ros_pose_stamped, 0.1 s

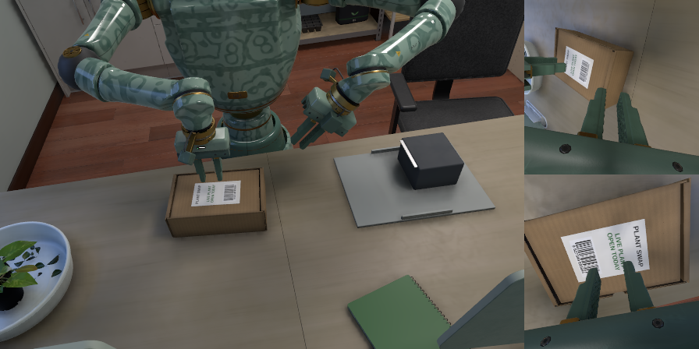R 523 -36 878, 0 0 -100, 4 -100 0, 28. L 480 172 930, 3 -65 -76, -4 76 -65, 15. Base. Camera 1153 146 1510, -70 -7 -71, -1 100 -8
right_pose: {position: {x: 0.5233, y: -0.0358, z: 0.8778}, orientation: {x: 1.000, y: 0.021, z: 0.002, w: 0.001}}
right_gripper: {position: 0.0283}
left_pose: {position: {x: 0.4796, y: 0.1724, z: 0.9298}, orientation: {x: -0.022, y: 0.937, z: -0.348, w: 0.008}}
left_gripper: {position: 0.0152}
base: {forward: 0.0000, left: 0.0000, turn_left: 0.000}

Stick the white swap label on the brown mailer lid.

right_pose: {position: {x: 0.5165, y: -0.0791, z: 0.9082}, orientation: {x: 1.000, y: 0.021, z: -0.001, w: 0.001}}
left_pose: {position: {x: 0.4798, y: 0.1721, z: 0.9294}, orientation: {x: -0.022, y: 0.937, z: -0.348, w: 0.008}}
